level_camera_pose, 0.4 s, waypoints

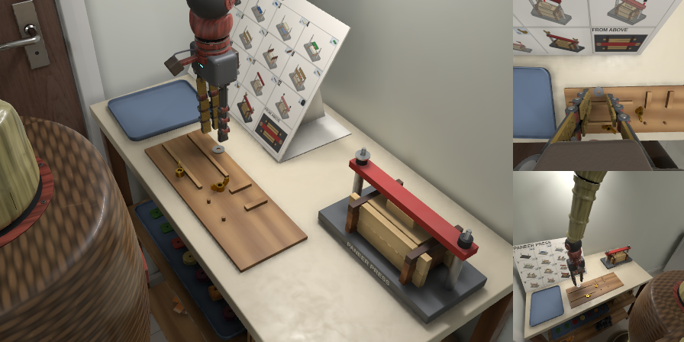R -79 664 901, 0 100 0, 56 0 -83, 32. Camera 732, 0 66 75, 100 0 0
R480666475500600500556500417032

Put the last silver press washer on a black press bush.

R480667475500600500556499417032
